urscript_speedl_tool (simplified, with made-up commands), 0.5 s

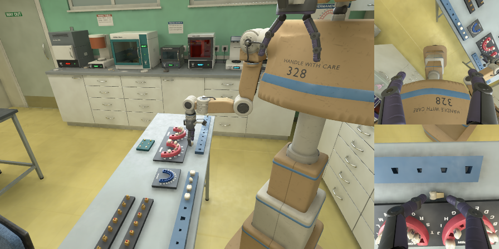R 5 650 1034, 0 100 0, -24 0 -97, 41, tips 0 -29 146, 0 28 147. L 271 103 600, 0 100 0, -71 0 70, 126, tips 0 75 146, 0 -74 147. Base. Camera 679, -1 46 89, 100 3 0

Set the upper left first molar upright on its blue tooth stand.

right: speedl(in_tool([0.000, 0.002, 0.025, 0.00, 0.00, 0.01]), a=5)
right: rq_move(195)
right: set_thumb([0.000, 0.011, 0.000])
right: set_index([0.000, -0.011, 0.000])
left: speedl(in_tool([0.000, 0.000, 0.000, 0.00, 0.00, 0.00]), a=5)
left: rq_move(0)
left: set_thumb([0.000, 0.000, 0.000])
left: set_index([0.000, 0.000, 0.000])
set_base([0.000, 0.000, 0.000])
